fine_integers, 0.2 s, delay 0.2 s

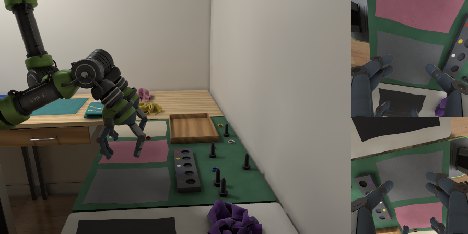R 468 -198 146, 0 0 -100, -99 11 0, 59, tips 0 -39 146, 12 37 146, -12 37 146. L 468 -62 147, 0 0 -100, 100 9 0, 59, tips 0 38 145, 12 -37 147, -12 -37 147. Base. Camera 586 -958 509, 4 94 -33, 100 -5 -2
46846,-19820,14589,-20967,23379,79,5900,0,-3889,14554,1151,3721,14646,-1152,3720,14646,46813,-6233,14673,21161,23210,21,5864,0,3832,14521,1152,-3743,14654,-1152,-3743,14654,0,0,0

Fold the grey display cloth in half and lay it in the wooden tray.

46861,-19799,10135,-20967,23377,79,5939,0,-3856,14494,1151,3731,14642,-1151,3731,14642,46830,-6188,10244,21162,23211,21,5918,0,3890,14506,1151,-3807,14655,-1151,-3807,14655,4,-1,1
